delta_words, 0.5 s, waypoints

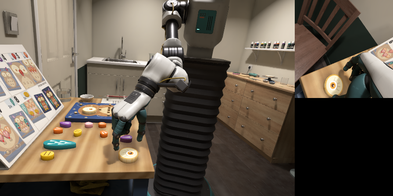R -28 253 424, 0 100 0, -74 0 -68, 41, tips 15 8 124, 15 85 126, 6 43 74, -10 40 66, -21 39 59. Base. Camera 305, 3 28 96, 100 -9 0

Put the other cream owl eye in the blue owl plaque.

R right 1 down 36 away 1 ccw 4 open 1t500499500i500501500m500500499r500500500l500500500 B500500500
